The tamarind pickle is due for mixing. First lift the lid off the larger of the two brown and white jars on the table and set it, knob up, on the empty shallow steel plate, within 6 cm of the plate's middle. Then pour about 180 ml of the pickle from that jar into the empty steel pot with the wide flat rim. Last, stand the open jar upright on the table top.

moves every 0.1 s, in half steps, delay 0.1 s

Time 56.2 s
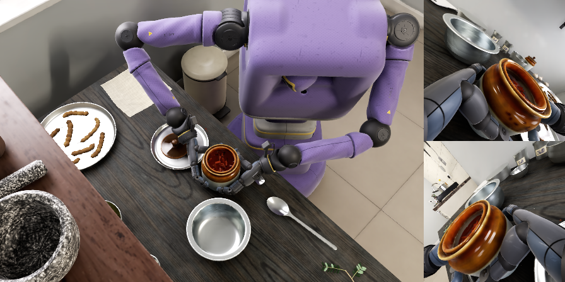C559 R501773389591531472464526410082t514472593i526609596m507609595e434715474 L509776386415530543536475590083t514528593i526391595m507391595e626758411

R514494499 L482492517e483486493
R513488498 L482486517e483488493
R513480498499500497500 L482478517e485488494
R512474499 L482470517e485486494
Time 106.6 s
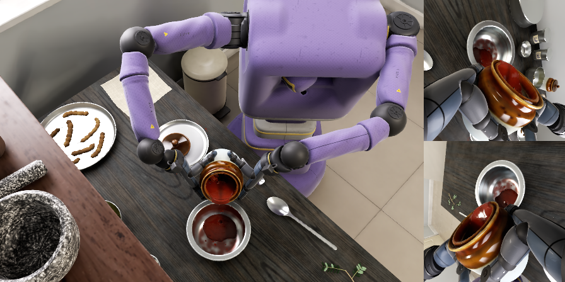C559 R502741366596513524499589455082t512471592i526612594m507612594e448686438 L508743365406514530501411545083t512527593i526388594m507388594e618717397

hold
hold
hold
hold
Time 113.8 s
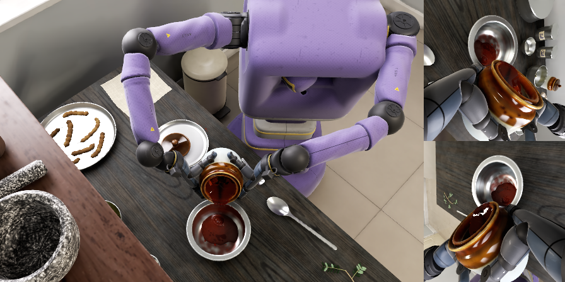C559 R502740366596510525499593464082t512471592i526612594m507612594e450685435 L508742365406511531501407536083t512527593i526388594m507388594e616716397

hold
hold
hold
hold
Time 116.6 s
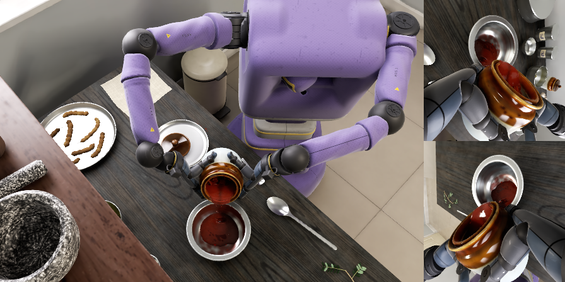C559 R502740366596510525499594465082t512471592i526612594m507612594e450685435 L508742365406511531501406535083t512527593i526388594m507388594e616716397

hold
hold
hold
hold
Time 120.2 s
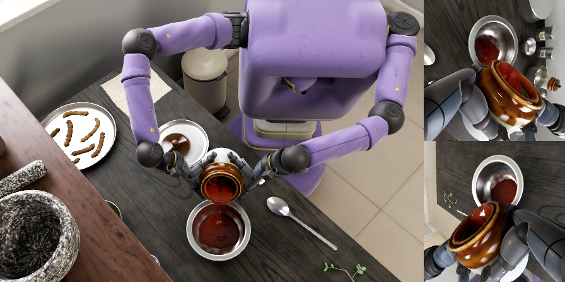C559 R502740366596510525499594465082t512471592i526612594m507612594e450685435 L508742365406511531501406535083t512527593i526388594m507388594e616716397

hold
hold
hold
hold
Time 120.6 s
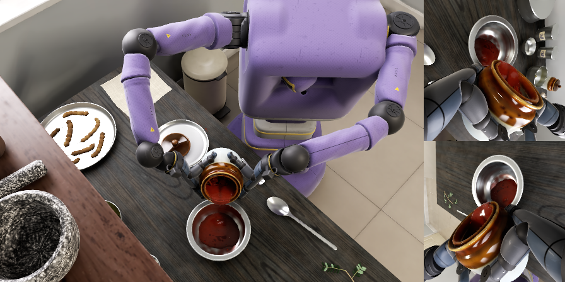C559 R502740366596510525499594465082t512471592i526612594m507612594e450685435 L508742365406511531501406535083t512527593i526388594m507388594e616716397

hold
hold
hold
hold
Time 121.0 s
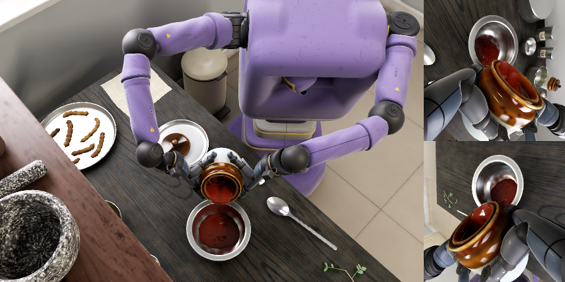C559 R502740366596510525499594465082t512471592i526612594m507612594e450685435 L508742365406511531501406535083t512527593i526388594m507388594e616716397

hold
hold
hold
hold
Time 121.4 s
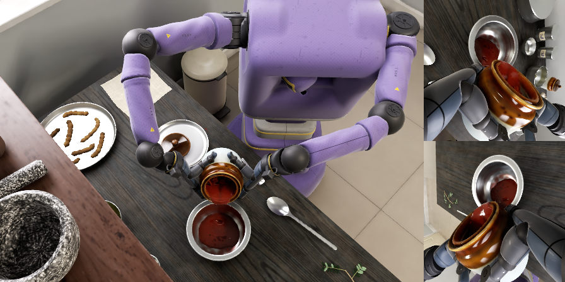C559 R502740366596510525499594465082t512471592i526612594m507612594e450685435 L508742365406511531501406535083t512527593i526388594m507388594e616716397

hold
hold
hold
hold
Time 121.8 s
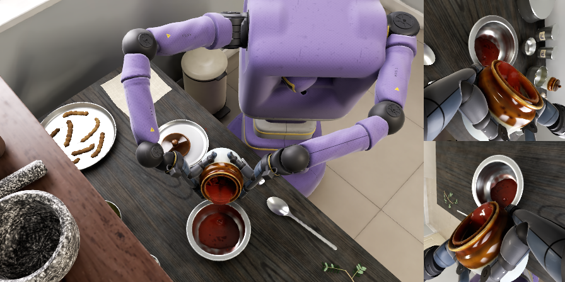C559 R502740366596510525499594465082t512471592i526612594m507612594e450685435 L508742365406511531501406535083t512527593i526388594m507388594e616716397

hold
hold
hold
hold
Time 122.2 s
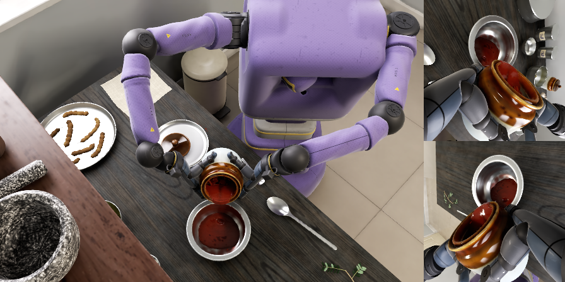C559 R502740366596510525499594465082t512471592i526612594m507612594e450685435 L508742365406511531501406535083t512527593i526388594m507388594e616716397

hold
hold
hold
hold
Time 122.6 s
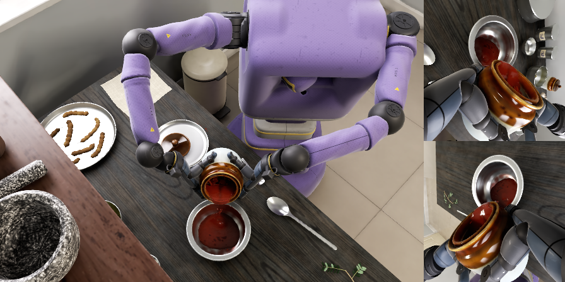C559 R502740366596510525499594465082t512471592i526612594m507612594e450685435 L508742365406511531501406535083t512527593i526388594m507388594e616716397

hold
hold
hold
hold
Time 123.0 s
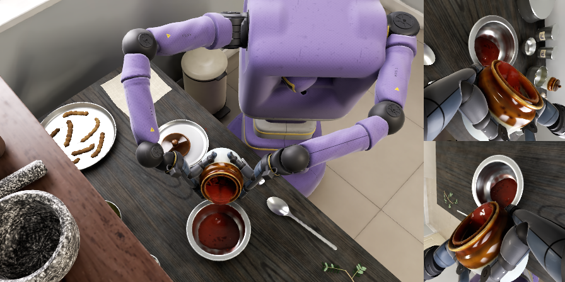C559 R502740366596510525499594465082t512471592i526612594m507612594e450685435 L508742365406511531501406535083t512527593i526388594m507388594e616716397

hold
hold
hold
hold
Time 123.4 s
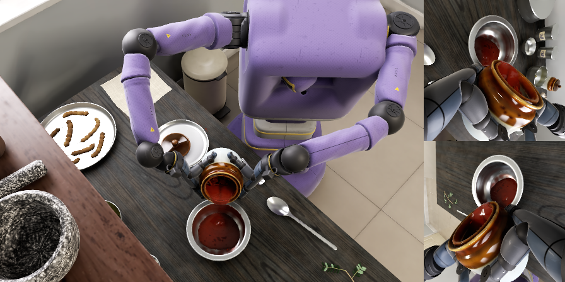C559 R502740366596510525499594465082t512471592i526612594m507612594e450685435 L508742365406511531501406535083t512527593i526388594m507388594e616716397

hold
hold
hold
hold
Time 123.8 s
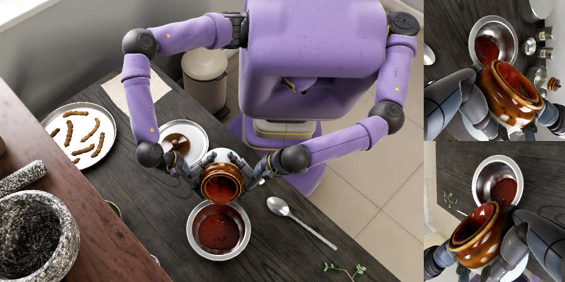C559 R502740366596510525499594465082t512471592i526612594m507612594e450685435 L508742365406511531501406535083t512527593i526388594m507388594e616716397

hold
hold
hold
hold
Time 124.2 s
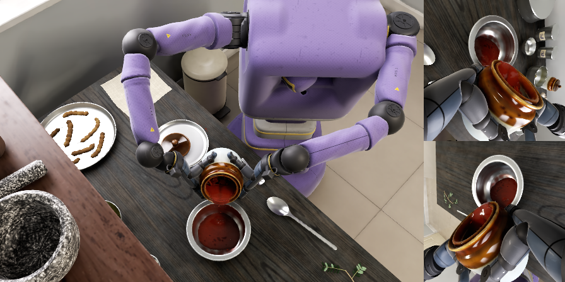C559 R502740366596510525499594465082t512471592i526612594m507612594e450685435 L508742365406511531501406535083t512527593i526388594m507388594e616716397

hold
hold
hold
hold
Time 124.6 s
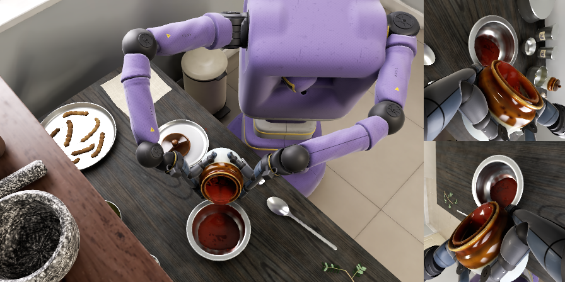C559 R502740366596510525499594465082t512471592i526612594m507612594e450685435 L508742365406511531501406535083t512527593i526388594m507388594e616716397

hold
hold
hold
hold
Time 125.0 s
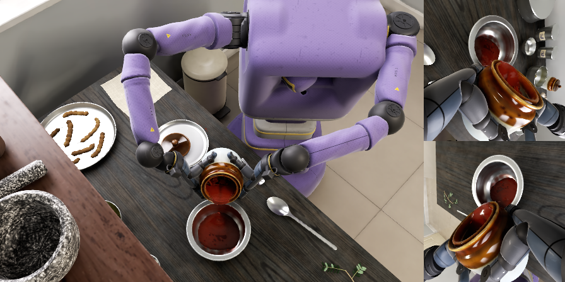C559 R502740366596510525499594465082t512471592i526612594m507612594e450685435 L508742365406511531501406535083t512527593i526388594m507388594e616716397

hold
hold
hold
hold
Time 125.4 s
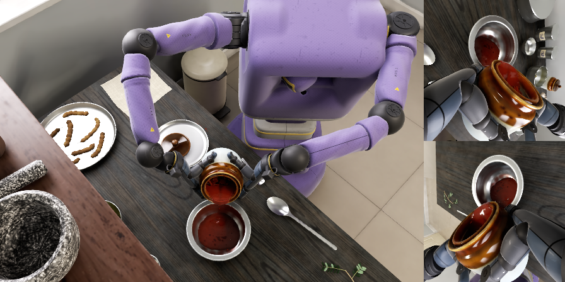C559 R502740366596510525499594465082t512471592i526612594m507612594e450685435 L508742365406511531501406535083t512527593i526388594m507388594e616716397

hold
hold
hold
hold
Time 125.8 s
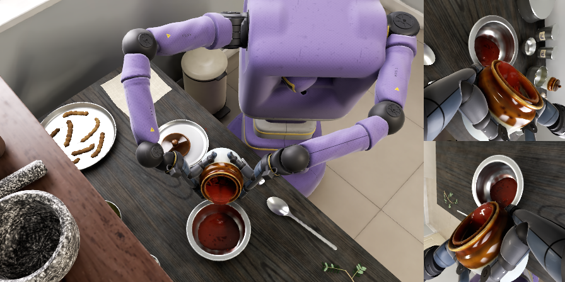C559 R502740366596510525499594465082t512471592i526612594m507612594e450685435 L508742365406511531501406535083t512527593i526388594m507388594e616716397

hold
hold
hold
hold
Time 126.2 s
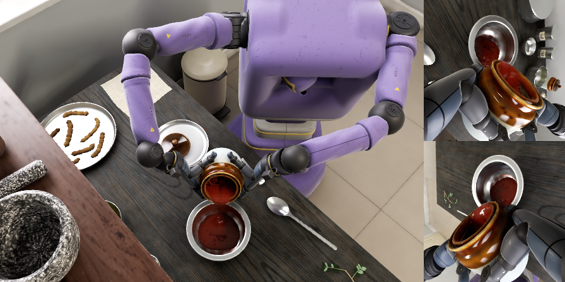C559 R502740366596510525499594465082t512471592i526612594m507612594e450685435 L508742365406511531501406535083t512527593i526388594m507388594e616716397

hold
hold
hold
hold
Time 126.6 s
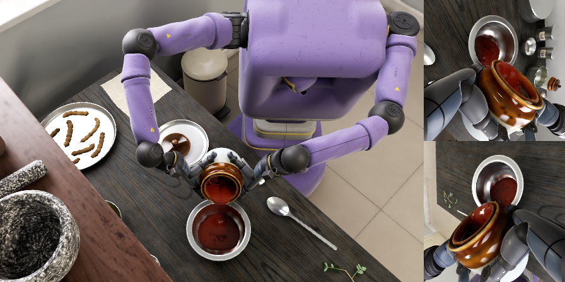C559 R502740366596510525499594465082t512471592i526612594m507612594e450685435 L508742365406511531501406535083t512527593i526388594m507388594e616716397

hold
hold
hold
hold
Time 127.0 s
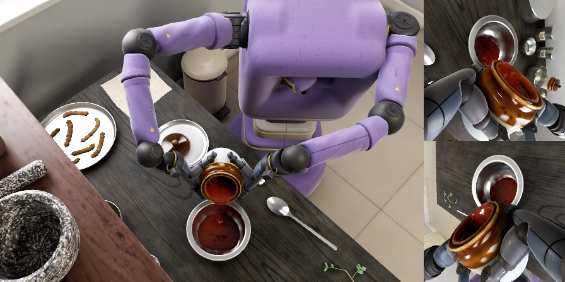C559 R502740366596510525499594465082t512471592i526612594m507612594e450685435 L508742365406511531501406535083t512527593i526388594m507388594e616716397

hold
hold
hold
hold
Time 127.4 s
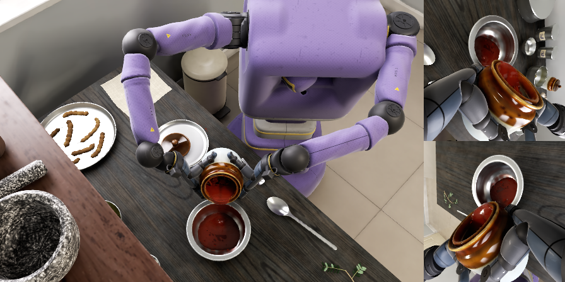C559 R502740366596510525499594465082t512471592i526612594m507612594e450685435 L508742365406511531501406535083t512527593i526388594m507388594e616716397

hold
hold
hold
hold
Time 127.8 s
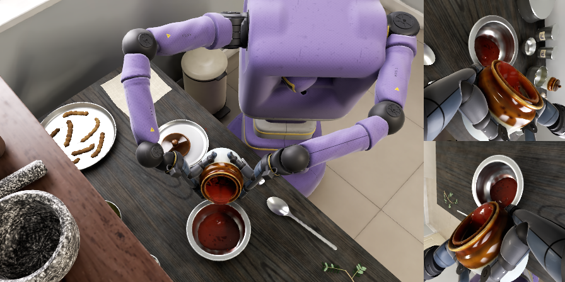C559 R502740366596510525499594465082t512471592i526612594m507612594e450685435 L508742365406511531501406535083t512527593i526388594m507388594e616716397

hold
hold
hold
hold
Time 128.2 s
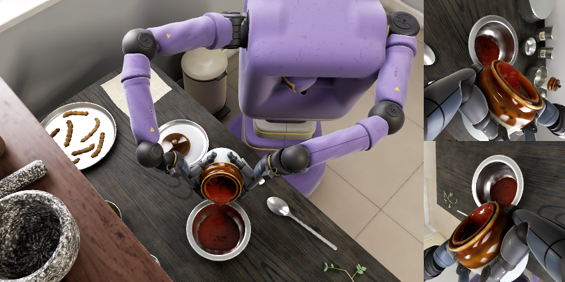C559 R502740366596510525499594465082t512471592i526612594m507612594e450685435 L508742365406511531501406535083t512527593i526388594m507388594e616716397

hold
hold
hold
hold
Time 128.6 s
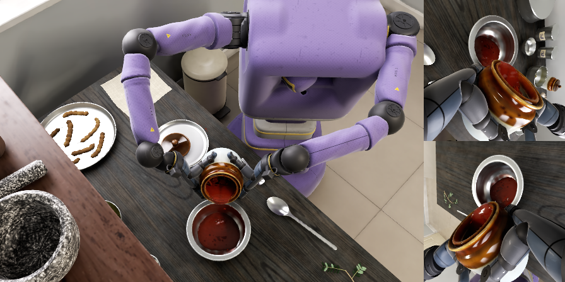C559 R502740366596510525499594465082t512471592i526612594m507612594e450685435 L508742365406511531501406535083t512527593i526388594m507388594e616716397

hold
hold
hold
hold
